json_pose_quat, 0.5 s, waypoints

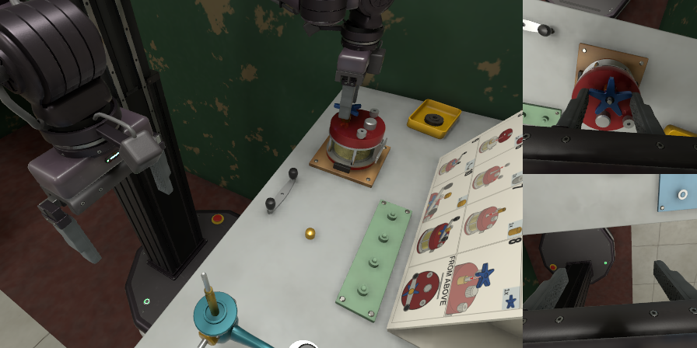R 209 -243 177, 0 0 -100, 0 -100 0, 110. L 337 195 132, 0 0 -100, -13 99 0, 53. Base. Camera 485 -370 489, -39 60 -70, 86 51 -3
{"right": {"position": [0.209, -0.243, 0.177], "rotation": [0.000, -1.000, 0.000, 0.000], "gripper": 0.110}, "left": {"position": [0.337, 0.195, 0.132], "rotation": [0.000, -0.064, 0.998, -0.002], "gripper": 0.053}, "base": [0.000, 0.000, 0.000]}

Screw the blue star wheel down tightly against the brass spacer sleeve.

{"left": {"position": [0.337, 0.194, 0.131], "rotation": [0.002, -0.157, 0.988, 0.001], "gripper": 0.043}}
